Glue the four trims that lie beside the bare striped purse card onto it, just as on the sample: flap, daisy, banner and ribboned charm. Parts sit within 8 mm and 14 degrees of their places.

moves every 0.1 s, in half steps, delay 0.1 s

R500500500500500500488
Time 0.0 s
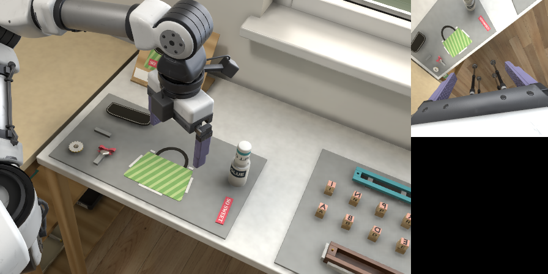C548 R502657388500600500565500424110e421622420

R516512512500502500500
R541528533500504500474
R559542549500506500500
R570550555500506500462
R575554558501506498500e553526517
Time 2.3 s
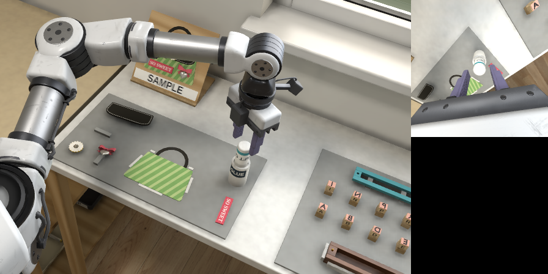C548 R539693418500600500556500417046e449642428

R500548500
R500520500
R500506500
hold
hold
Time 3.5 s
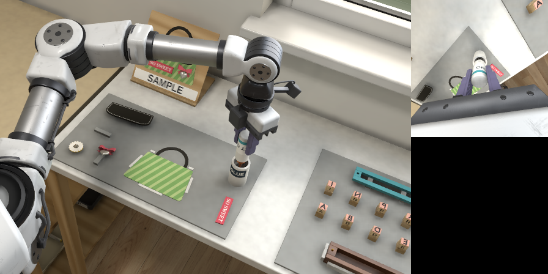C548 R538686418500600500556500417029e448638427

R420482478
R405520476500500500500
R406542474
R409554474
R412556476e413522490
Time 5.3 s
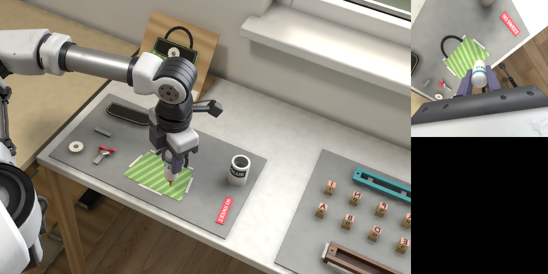C548 R500699407500600500556500417029e412646425

R502514501
R504506509
R507502516
R509500517
R509498517
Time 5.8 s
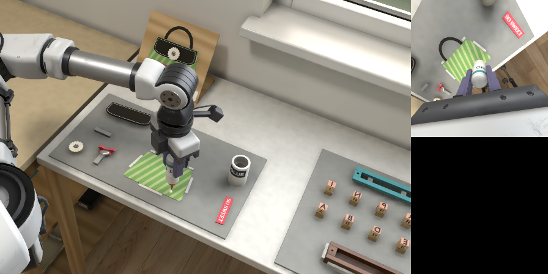C548 R502701409500600500556500417029e413647426

R512490523
R515482525
R513486522
R510496518
R513510522
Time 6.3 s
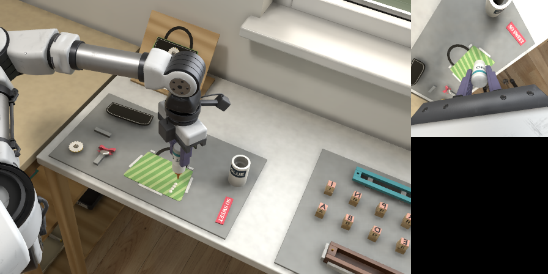C548 R505699415500600500556500417029e416646426

R511518525
R489512526
R464504525
R453500524
R452500523
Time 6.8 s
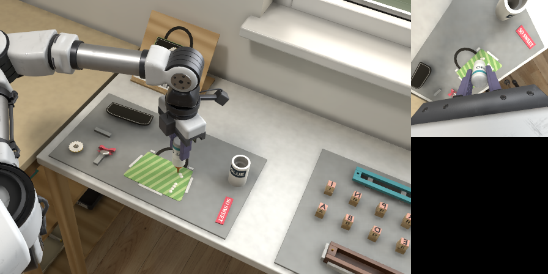C548 R501701421500600500556500417029e410648425

R452500523
R452500523
R452500523
R456498520
R476490502
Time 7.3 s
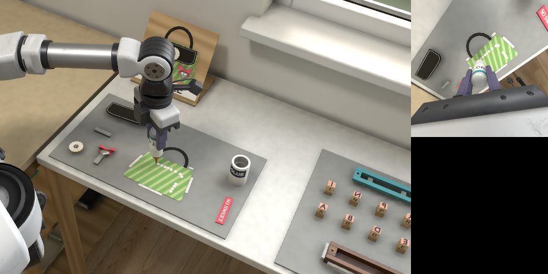C548 R489701428501600500556499417029e398650420

R498484476
R513488447
R519496432
R516508442
R506516462
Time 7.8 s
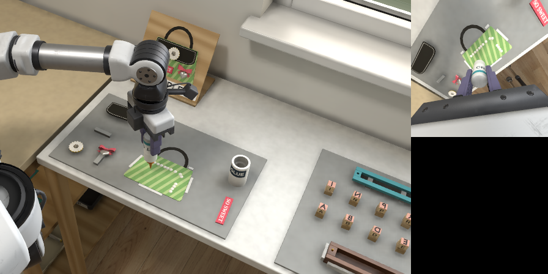C548 R489699417500600500556500417029e400648421

R485514491
R462504513
R451500524
R452498525
R470488524
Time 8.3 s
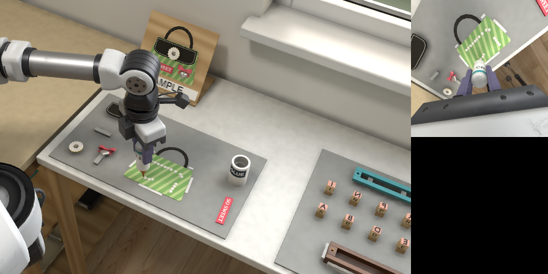C548 R482701417501600500556499417029e390650416

R484478528
R485474554
R480476581
R475482597
R474488603502500501500
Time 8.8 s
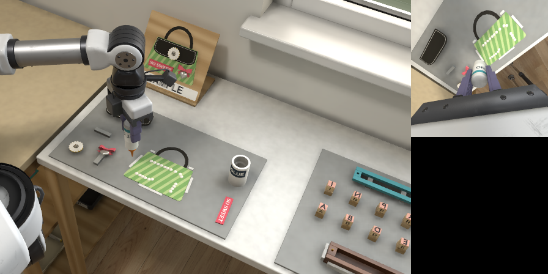C548 R476696432501600499556499417029e388650414

R474494603
R475498601
R478500589
R483500571
R491500543
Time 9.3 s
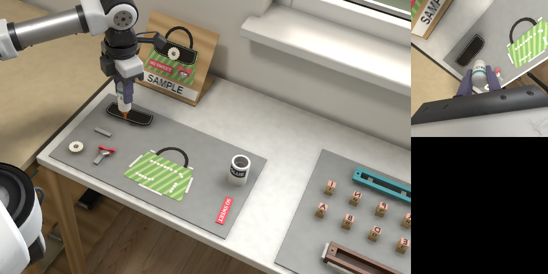C548 R470695458500600499556499417029e392650417

R496500519
hold
hold
R500500500
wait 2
R501512498
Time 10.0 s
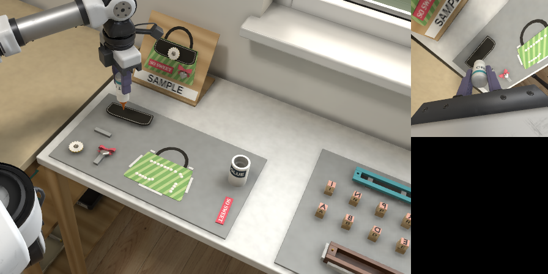C548 R469695462500600500556500417029e392650417

R502524497
R501524498
R502514501
R512506507
R523502509
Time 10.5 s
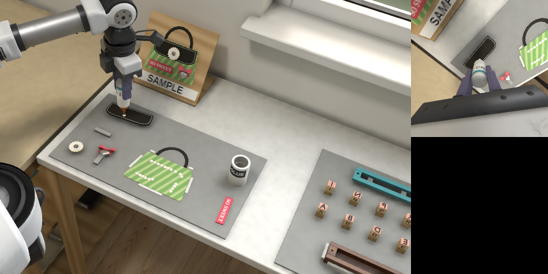C548 R469699462500600500556500417029e393653418

R521500496
R514498480
R506488482
R501478494
R501484498
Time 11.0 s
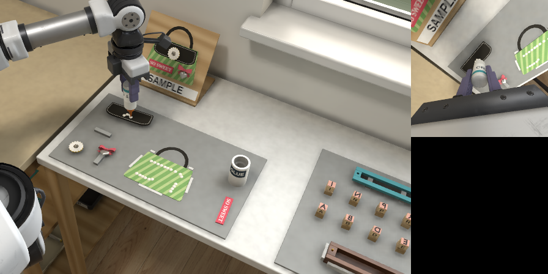C548 R473698460500600500556500417029e394651418

R500494500
hold
hold
R530490481
R560482461
R579476449
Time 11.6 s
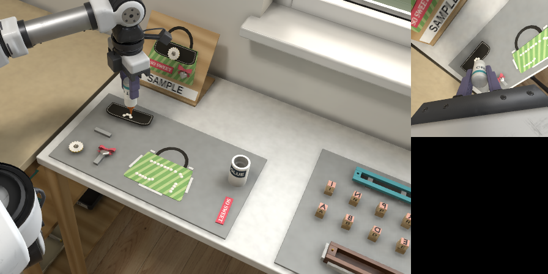C548 R478695457500600500556500417029e398649420

R585472446
R589470444
R587472443
R586472444
R587472443
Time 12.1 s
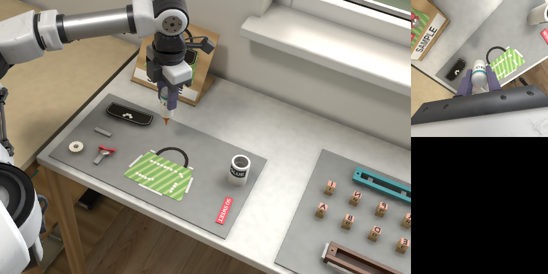C548 R500687442500600500556501417029e415643426

R589472444
R589472444
R586474444
R586480444e580476499
R586492444
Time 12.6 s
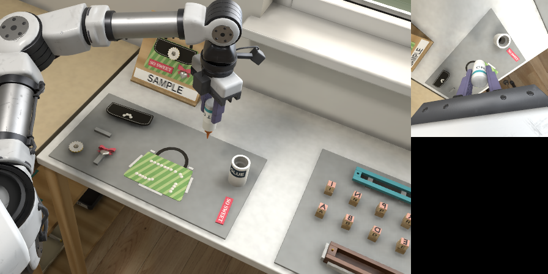C548 R524680427499600500556501417029e438637427

R582508448
R553538466
R522564487
R504574498
R502568501
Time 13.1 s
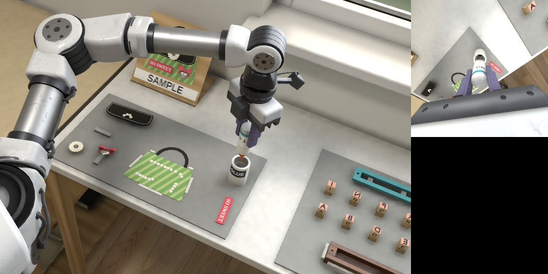C548 R539689418500600500556501417029e449641428

R500552500
R497534501
R499516502
R500504500
hold
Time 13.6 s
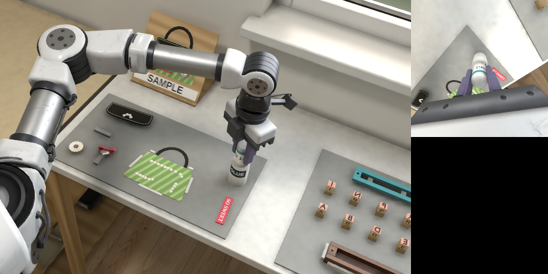C548 R538699418500600500556500417029e449645429

hold
R500500500498500499517
hold
R500500500500500500500
hold
hold
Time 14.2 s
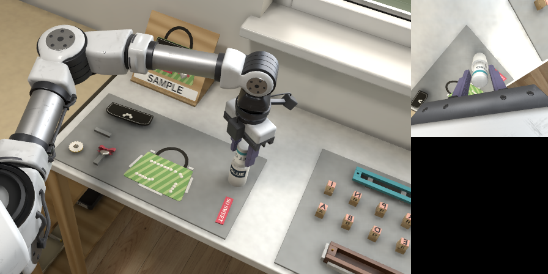C548 R539699418500600500556500417046e449645429

hold
R500466500
R497432501500498500500
R491414504500488500500
R480420514500472500503
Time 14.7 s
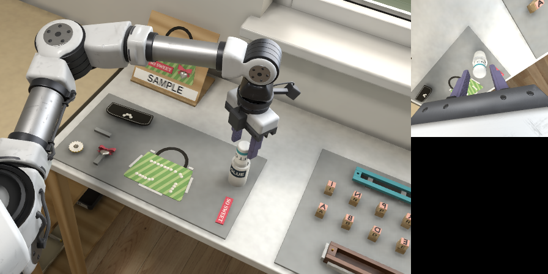C548 R538688418500600500559500419046e448639428

R457458530500452500500
R433502546500436500500
R422530554500428500500
R423538552500426500500
R424538550500426500500e423500492
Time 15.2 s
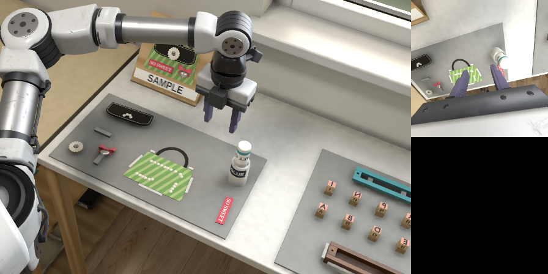C548 R521687430500600501594500465049e431636427

R423540552498428499503e424498487
R423538552498428499500e429502486
R423538552499426502500
R423538552499426502500
R424538553500428500500
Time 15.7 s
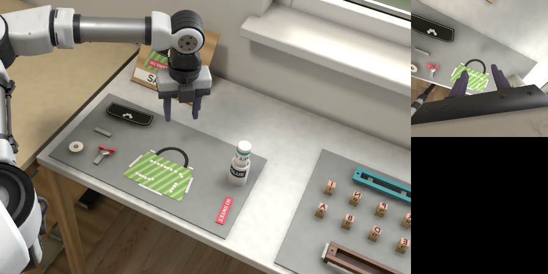C548 R500698444500600500594500533052e412637423

R423538552500428500500
R423538552500426500503
R423538552500426500500
R427538549500430500504
R435534543500444500500
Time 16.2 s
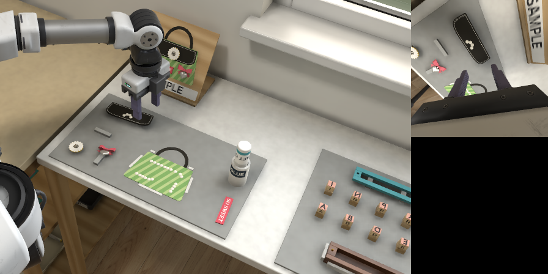C548 R479708458500600500552500585056e399639418

R447526534502462501500
R469514521502482501500
R488504509
R496502502500500500500
hold
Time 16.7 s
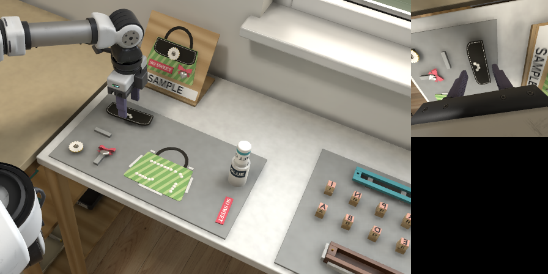C548 R472712463500600500536500593056e395641417

hold
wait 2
R502512501
R503524499
R501528498
R500524500
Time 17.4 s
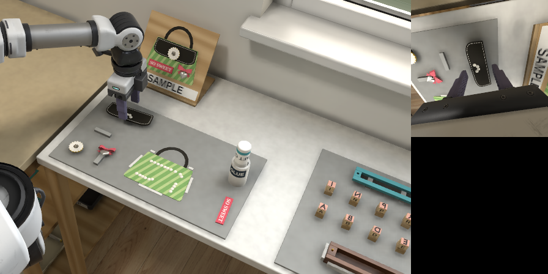C548 R472715463500600500536500593056e395643417

R500516500
R500510500500498500479
hold
R499502502500500500500
hold
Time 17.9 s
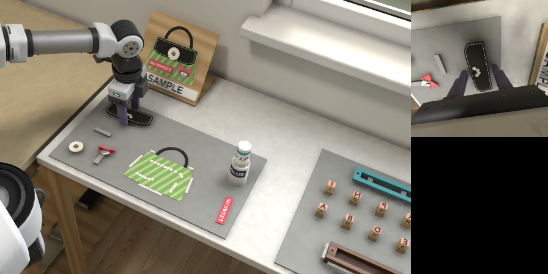C548 R472718463500600500535500594047e395644418

hold
hold
R500500500500500500493
R500500500500500500504
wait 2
R498486499
R503474495
R520476470500502500500
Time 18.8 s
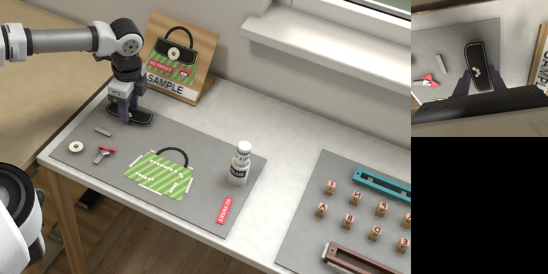C548 R472716463500600500536500593041e395643417

R538486444500504500500
R547494428500506500500
R550498423500506500500
R550500423500506500500
R550500423498506499500
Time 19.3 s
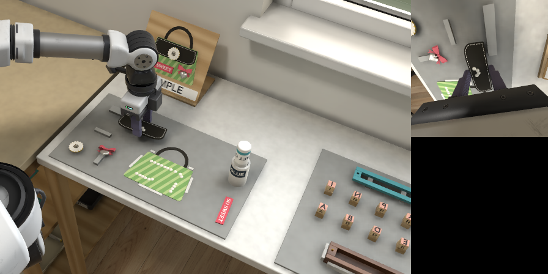C548 R484714444500600501540499592041e399639418

R551500421498506499500
R548500424500506500500
R541500434
R532500449498502499500
R520502470498502499500
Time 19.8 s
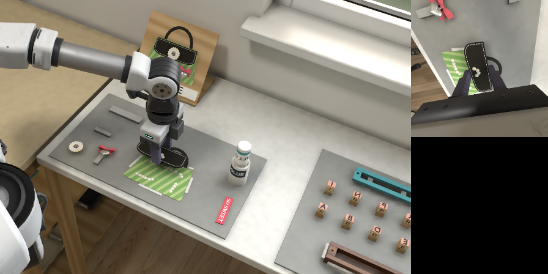C548 R496714426500600501544499590041e407636421

R510502487
R502500497
hold
R500500500
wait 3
R501514498
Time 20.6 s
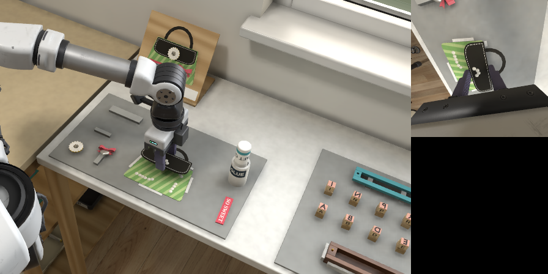C548 R497714424500600500544500590041e408637422

R502526497
R501528498
R500520500
R498514499
R500510500
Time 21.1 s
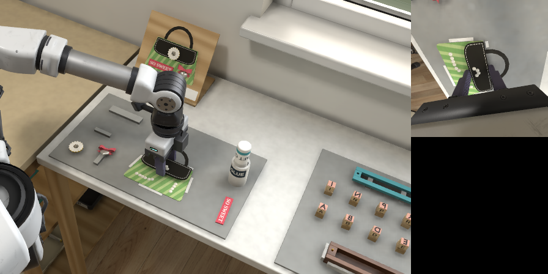C548 R497719423500600500544500590041e409639423

R500506500
hold
hold
R500504500500500500510
R500502500
R500500500
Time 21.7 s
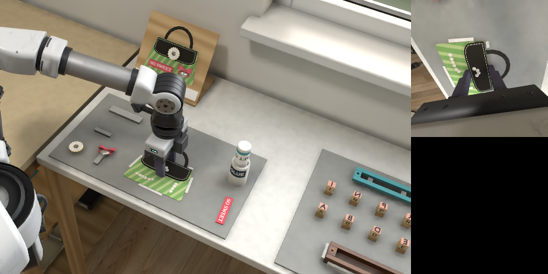C548 R497720423500600500544500590041e409639423

hold
hold
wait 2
R500488500
R495474501500504500500
R468468507500520500500
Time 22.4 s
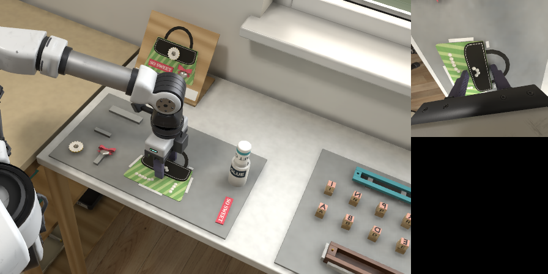C548 R497718423500600500545500589051e408638422

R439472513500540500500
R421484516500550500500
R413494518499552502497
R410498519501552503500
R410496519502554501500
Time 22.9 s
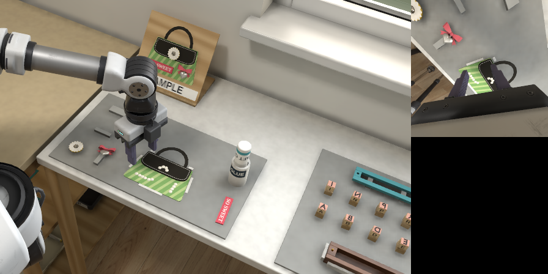C548 R478713427500600500576500565051e388639412

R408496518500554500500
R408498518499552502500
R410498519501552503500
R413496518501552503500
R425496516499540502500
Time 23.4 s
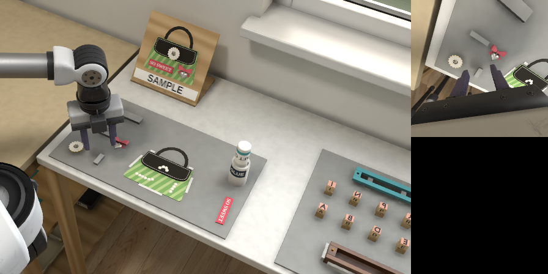C548 R454712432500600500598500521048e370643395

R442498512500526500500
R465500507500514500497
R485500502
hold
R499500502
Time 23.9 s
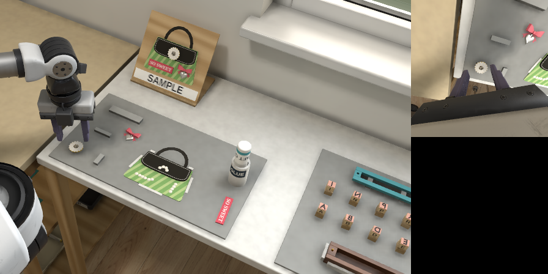C548 R443711434501600500600499504045e365645389

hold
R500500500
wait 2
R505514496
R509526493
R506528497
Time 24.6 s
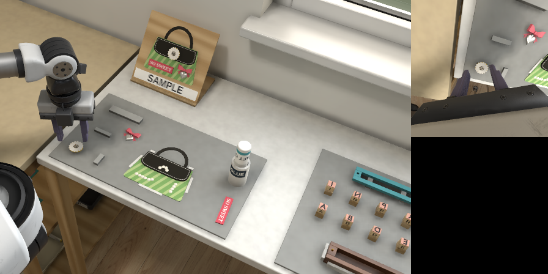C548 R444713434500600500600500504045e365646390

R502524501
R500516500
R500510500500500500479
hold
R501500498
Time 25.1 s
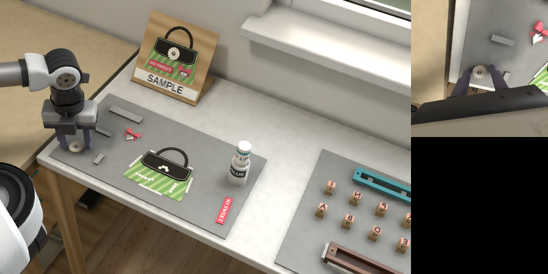C548 R444718434500600500600500504045e365648391

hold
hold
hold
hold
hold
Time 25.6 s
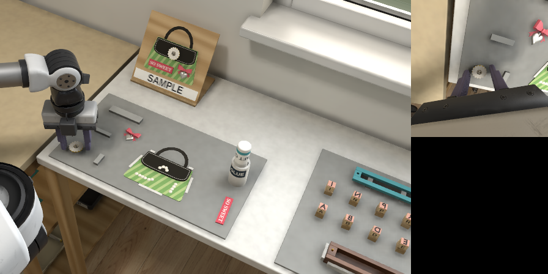C548 R444718434500600500600500504032e365648391

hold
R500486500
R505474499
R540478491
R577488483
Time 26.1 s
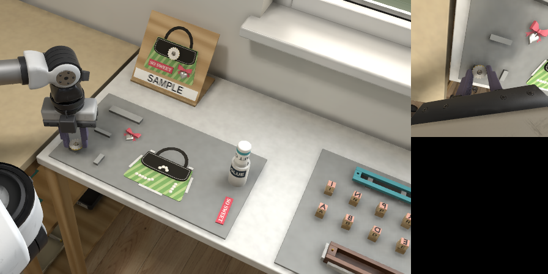C548 R446715433500600500600500504031e367646393

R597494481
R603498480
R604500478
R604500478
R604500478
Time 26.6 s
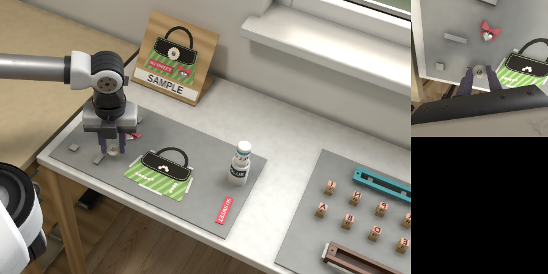C548 R472714428500600500600500504031e387643412

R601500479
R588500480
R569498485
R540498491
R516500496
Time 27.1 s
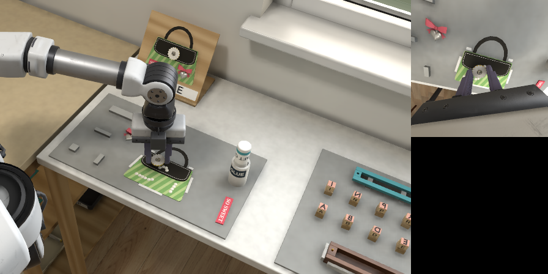C548 R495713423500600500600500504031e406643422

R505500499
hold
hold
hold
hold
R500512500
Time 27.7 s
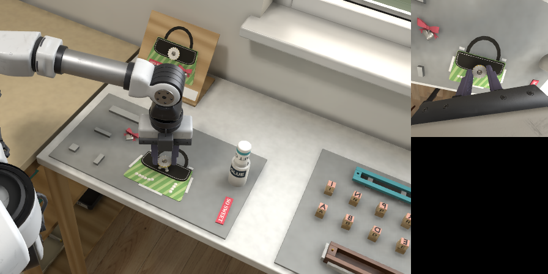C548 R496713422500600500600500504031e407643423

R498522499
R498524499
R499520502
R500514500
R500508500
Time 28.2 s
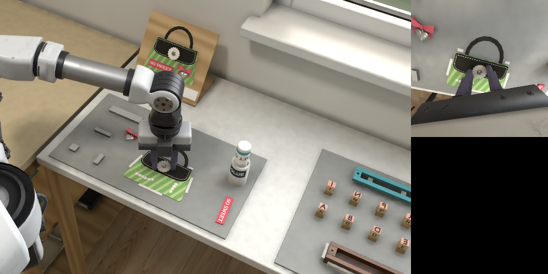C548 R496719422500600500600500504031e407645423

R500504500
hold
R500504500
hold
R500504500500500500510
R500502500
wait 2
R500500500
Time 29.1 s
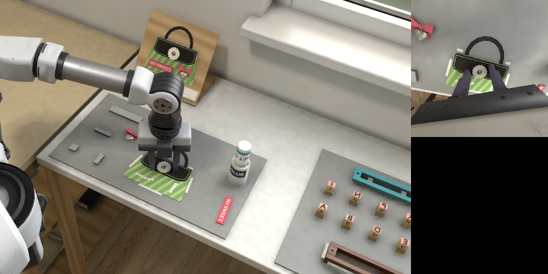C548 R496719422500600500600500504041e407645423

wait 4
R500488500
R505474496500502500500
R520474475500510500500
R538482451500518500496
R555490439500524500500
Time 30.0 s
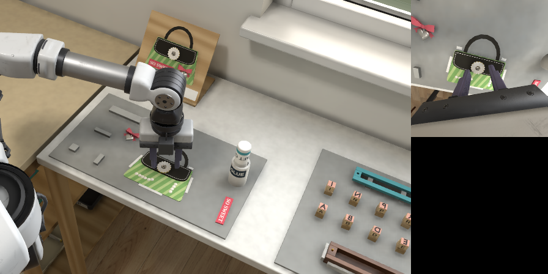C548 R499714419500600500600500499041e411643424

R563496437500524500494
R570500444500524500500
R575500452500524500500
R581500462500524500500
R581502469498524499497
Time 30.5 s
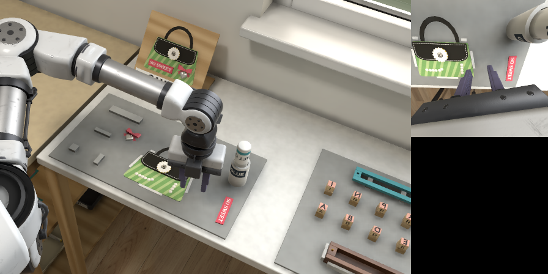C548 R517713404500600500597500476035e434643429

R571502479498518499500
R555500486500512500500
R533498492
R514500496
hold
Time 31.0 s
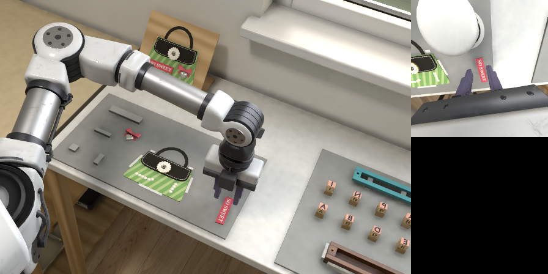C548 R532714399499600500594501465032e447644429

R502500501
hold
hold
hold
R500514500
R499528502
